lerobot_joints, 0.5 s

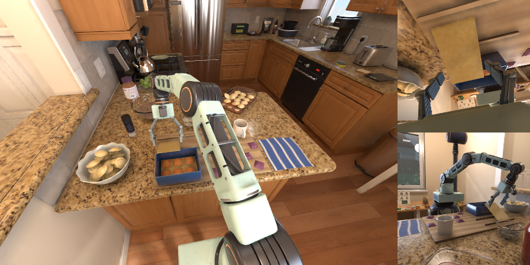R joints -9 60 19 52 -6 99 21, 525 190 1016, -51 -1 -86, 4 -100 -1, 114. Torso joints 411. Base. Camera 2 122 1553, 72 -12 -68, -16 -99 0
{"j1.pos": -8.8, "j2.pos": 59.6, "j3.pos": 18.9, "j4.pos": 51.6, "j5.pos": -5.5, "j6.pos": 99.1, "j7.pos": 21.0, "grip.pos": 83, "t1.pos": 411.1, "forward.pos": 0.0, "left.pos": 0.0, "turn_left.pos": 0.0}

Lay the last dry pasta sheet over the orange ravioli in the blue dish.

{"j1.pos": -8.7, "j2.pos": 59.4, "j3.pos": 18.8, "j4.pos": 52.6, "j5.pos": -5.5, "j6.pos": 98.1, "j7.pos": 21.0, "grip.pos": 83, "t1.pos": 411.1, "forward.pos": 0.0, "left.pos": -0.1, "turn_left.pos": 0.0}
